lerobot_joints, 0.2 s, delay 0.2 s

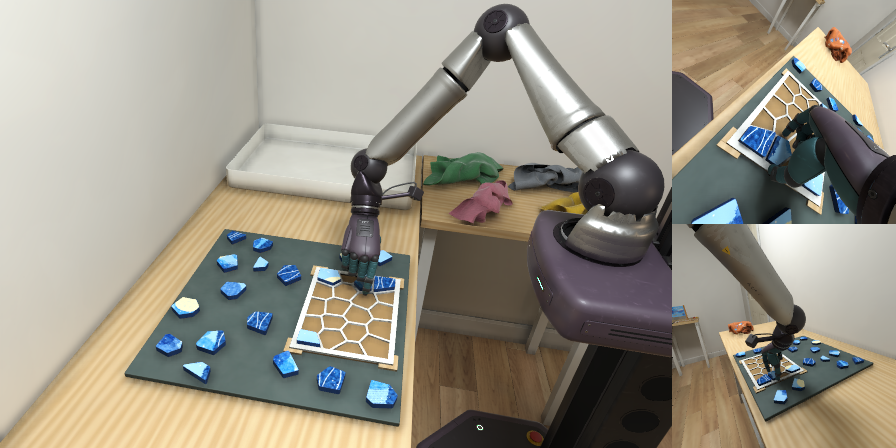R joints 50 60 37 100 0 46 -120, 445 -54 34, 0 0 -100, -10 99 0, 33, tips 15 14 124, 15 80 125, 7 43 72, -9 40 63, -21 39 57. Torso joints 723. Base. Camera 401 736 659, 12 -84 -53, -98 -18 5
{"j1.pos": 49.8, "j2.pos": 60.3, "j3.pos": 36.9, "j4.pos": 99.6, "j5.pos": 0.0, "j6.pos": 46.2, "j7.pos": -119.6, "grip.pos": 34, "thumb_x.pos": 15.0, "thumb_y.pos": 13.5, "thumb_z.pos": 124.2, "index_x.pos": 14.7, "index_y.pos": 79.7, "index_z.pos": 125.5, "middle_x.pos": 6.7, "middle_y.pos": 43.4, "middle_z.pos": 71.8, "ring_x.pos": -9.4, "ring_y.pos": 40.4, "ring_z.pos": 63.5, "little_x.pos": -21.4, "little_y.pos": 39.1, "little_z.pos": 57.2, "t1.pos": 722.6, "forward.pos": 0.0, "left.pos": 0.0, "turn_left.pos": 0.0}

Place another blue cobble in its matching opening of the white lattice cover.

{"j1.pos": 50.9, "j2.pos": 57.2, "j3.pos": 38.2, "j4.pos": 101.0, "j5.pos": 0.9, "j6.pos": 47.2, "j7.pos": -118.7, "grip.pos": 34, "thumb_x.pos": 14.8, "thumb_y.pos": 13.9, "thumb_z.pos": 124.3, "index_x.pos": 14.8, "index_y.pos": 80.0, "index_z.pos": 125.5, "middle_x.pos": 6.7, "middle_y.pos": 44.0, "middle_z.pos": 73.5, "ring_x.pos": -10.4, "ring_y.pos": 40.4, "ring_z.pos": 65.5, "little_x.pos": -21.3, "little_y.pos": 39.0, "little_z.pos": 59.1, "t1.pos": 722.5, "forward.pos": -0.2, "left.pos": -0.2, "turn_left.pos": 0.0}
